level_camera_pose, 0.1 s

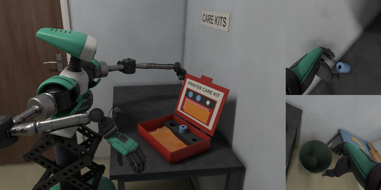R -45 556 708, 8 100 -3, 90 -9 -42, 70, tips 15 4 125, 21 89 125, 4 90 126, -12 90 122, -28 92 108. L 337 620 1583, 1 98 17, -100 0 8, 60, tips 15 -9 125, 23 -85 125, 6 -84 126, -10 -40 66, -21 -39 59. Base. Camera 716, 0 37 93, 100 0 0
R489639427508600497590491458070t500500500i500500500m500500500r500500500l500500500 L584655646501598517400500508060t500500500i500500500m500500500r500500500l500500500 B500500500

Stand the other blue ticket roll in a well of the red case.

L584656646501598518400500508060t500501500l500500499
